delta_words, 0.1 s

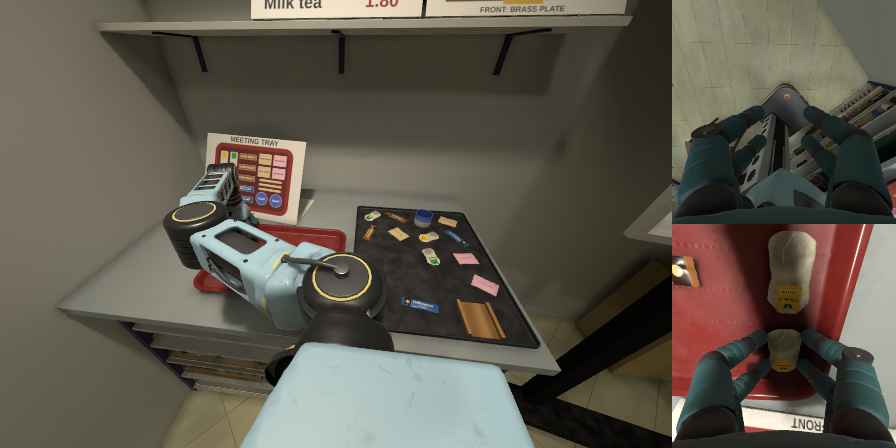R -313 490 585, 0 100 0, -100 0 5, 33, tips 19 -24 131, 19 25 131, -19 22 131, -19 -23 130. L -246 242 -348, 0 100 0, -63 0 78, 40, tips 19 28 131, 19 -28 131, -19 -28 131, -19 28 131. Base. Head -83 37. Camera 1312, 0 60 80, 100 0 0

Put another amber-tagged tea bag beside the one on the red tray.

R down 2 away 1 tipaway 0 close 3t500500500i500498500m500500500r500500500 L right 0 open 1t500500500i500500501m500500501r500500501 B500500500
